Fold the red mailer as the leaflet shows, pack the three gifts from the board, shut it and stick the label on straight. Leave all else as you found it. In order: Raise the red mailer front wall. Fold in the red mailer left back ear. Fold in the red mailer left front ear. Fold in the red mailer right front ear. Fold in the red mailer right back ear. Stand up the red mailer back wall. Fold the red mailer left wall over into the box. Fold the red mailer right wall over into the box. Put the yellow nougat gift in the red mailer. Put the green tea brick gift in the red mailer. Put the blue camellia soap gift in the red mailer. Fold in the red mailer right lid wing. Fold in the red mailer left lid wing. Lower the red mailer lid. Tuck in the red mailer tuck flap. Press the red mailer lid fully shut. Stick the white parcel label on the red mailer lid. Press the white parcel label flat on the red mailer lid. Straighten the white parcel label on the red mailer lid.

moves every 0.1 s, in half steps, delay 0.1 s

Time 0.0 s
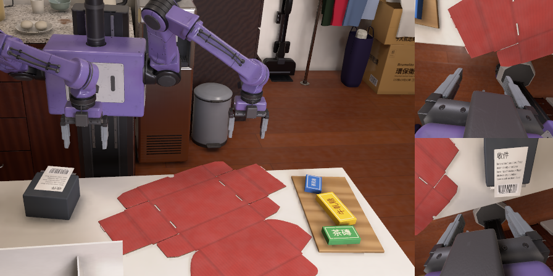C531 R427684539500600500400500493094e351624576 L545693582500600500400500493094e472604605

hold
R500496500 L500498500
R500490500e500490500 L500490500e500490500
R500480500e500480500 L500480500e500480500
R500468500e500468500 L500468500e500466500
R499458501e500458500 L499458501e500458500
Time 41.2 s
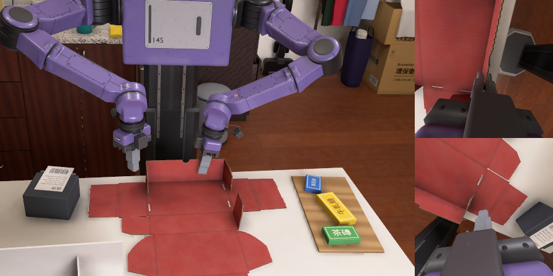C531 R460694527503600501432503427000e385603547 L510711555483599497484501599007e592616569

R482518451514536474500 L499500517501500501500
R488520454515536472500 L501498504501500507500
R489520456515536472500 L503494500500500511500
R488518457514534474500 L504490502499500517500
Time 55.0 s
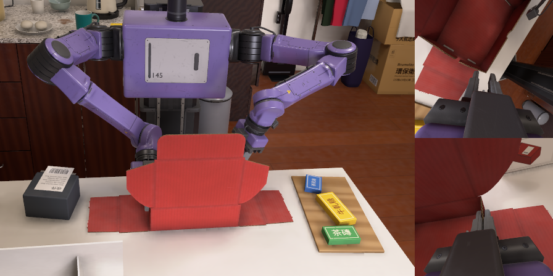C531 R476707500514554417401501484007e408621538 L534693539465594505448476582024e611625592

L560504494518462516500
L560508491519462515495
L561512487519462515500
L562516481519462515496
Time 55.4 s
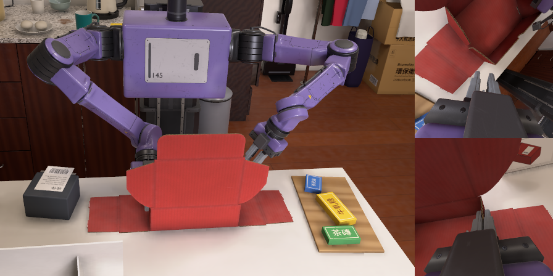C531 R476707500514554417401501484007e408621538 L544693538455589506434462565019e615628602

L563522480519462515500
L563524480519462515497
L565524479518462516500
L565522479518462516497e506516521
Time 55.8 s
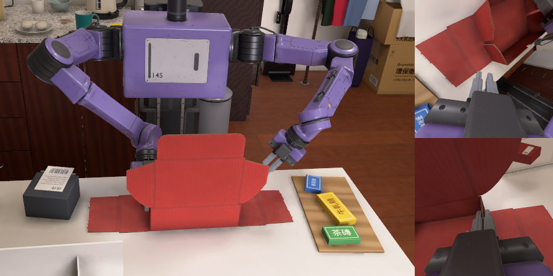C531 R476707500514554417401501484007e408621538 L556696536445584504425449543012e617630608

R497514494503500497500 L565522479518462516500e506514519
R496512493505500493500 L565522479519462515500e502512514
R493510493506500489500 L565522479519462515500e501508510
R490510493505502487500 L565524479518462513492e500508508
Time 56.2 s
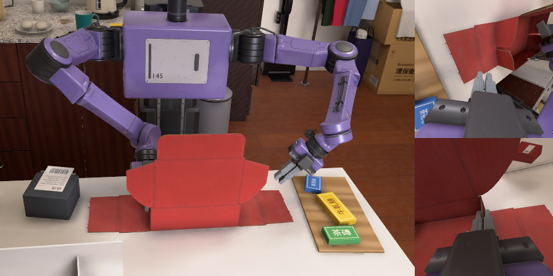C531 R477707500516554417401503483007e407621538 L567700532437577499424438519008e617632611

L563528480516462515500
R495510494 L557540480516464515500
L536570483514472512500
L509592486508482506500
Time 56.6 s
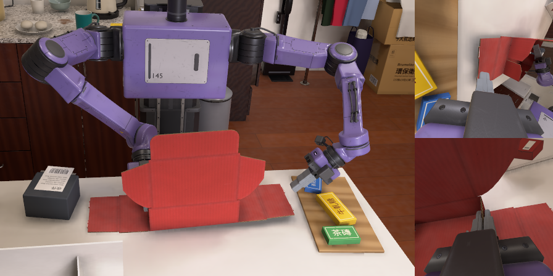C531 R476707500518555418402508483007e404621539 L578705529431572492428430495000e617634611

L493578493
hold
L499510499
L500502500500500500500
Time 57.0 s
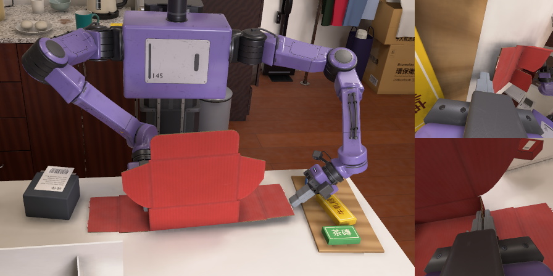C531 R476707500518555418402508484007e404621539 L578717528430571490430429489000e616636606

hold
hold
L482502495
L465500492
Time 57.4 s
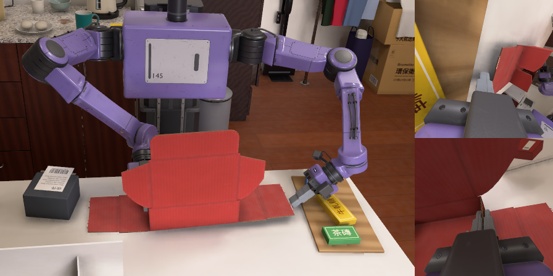C531 R476707500518555418402508484007e404621539 L578717528430571490430429489000e616637606

L451500491
L451494491
R500510494500502503500 L458458493502500496500
R502512496498502510500 L462418491502500493500
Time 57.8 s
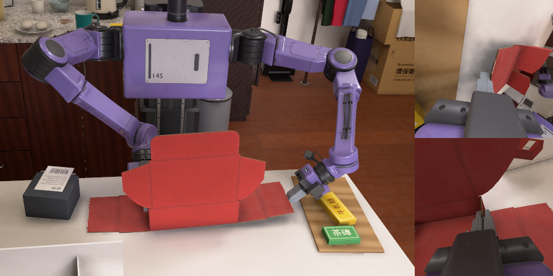C531 R476707500518555419402508484007e404620539 L570717527430571490430429489000e616636605

R503514497498500513500 L454394491502500490500
R502516496498500513500 L438396489502500487510e505478512
R502516496 L423412487502500487500
R502516496 L411432484502500485530
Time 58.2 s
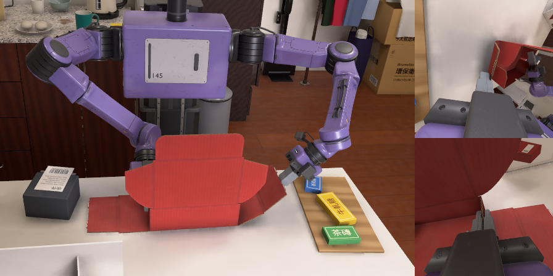C531 R476707500514555418401501484007e407620539 L561699526435575490426434488009e617632608

R500516494500500503500 L400456480504500480500
L392480480504500478516
L393506482504500478500
L403526483502500482500e461482416
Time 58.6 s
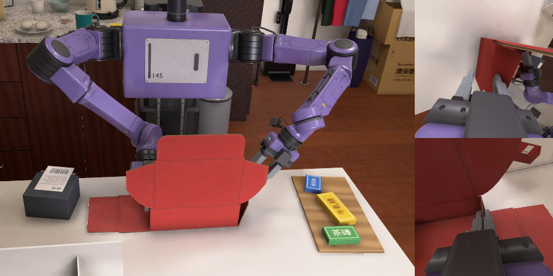C531 R476707500513555418401501484007e408620538 L544692523445583492418444487046e614627600

L431538487503502489500
L456542491
L478540493502500496500
L487540495500500492500
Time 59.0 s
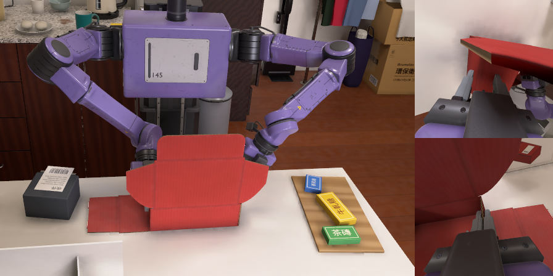C531 R476707500514555418401501484007e408620538 L532697521451587493414450487046e609625588

L493540493495500480500
L496540490491498470497
L498536489486498464500
L499534487485496463500
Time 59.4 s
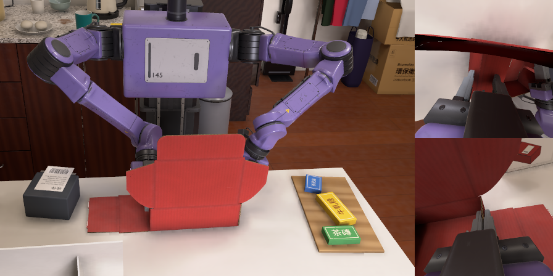C531 R476707500514555418401501484007e408620538 L530703520462592490409461487043e605623583

L501532486482496462500e462474462
L502534485480496464500
L505538482477494464500
L505540479477494467500
